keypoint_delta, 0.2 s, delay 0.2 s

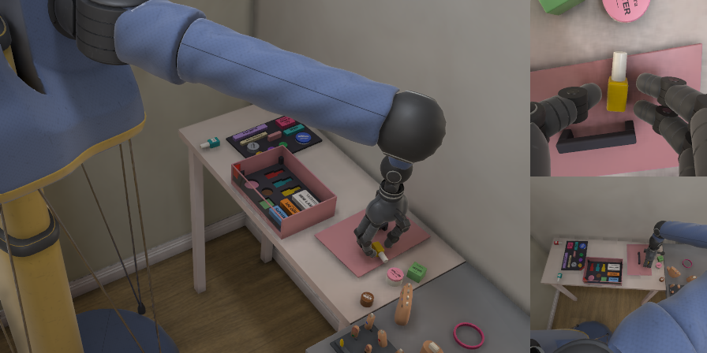R 358 1277 1217, 0 100 -1, -92 0 -38, 34, tips 0 -29 177, 15 27 178, -15 27 178. Camera 1325, 3 65 76, 100 -4 0

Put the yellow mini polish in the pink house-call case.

R495506498500500500500500501t500501500i500500500m500500500
